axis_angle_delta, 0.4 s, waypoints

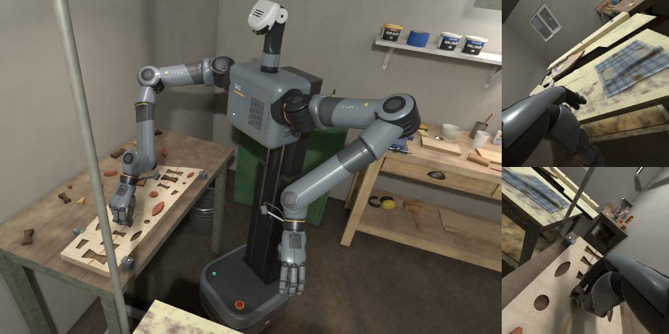R 578 -91 896, 1 0 -100, 83 56 1, 9, tips 17 33 123, 25 59 124, 6 58 124, -13 42 57. L 322 456 985, 1 0 -100, -60 -80 0, 96, tips 17 13 122, 29 -106 123, 6 -107 125, -18 -107 121. Base. Camera 832 809 1725, -57 -62 -54, -77 63 11

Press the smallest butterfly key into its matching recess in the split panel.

right position: 0.0 0.0 -0.8; rotation: 0.62 0.67 0.42 0.1; gripper: 0.0; thumb: 0.1 1.0 -0.3; index: 0.0 -0.5 -0.2; middle: 0.0 -0.4 -0.1; ring: 0.0 0.0 0.0
left position: 0.0 0.0 0.0; rotation: 0.20 0.39 -0.90 0.4
base: 0.0 0.0 0.0
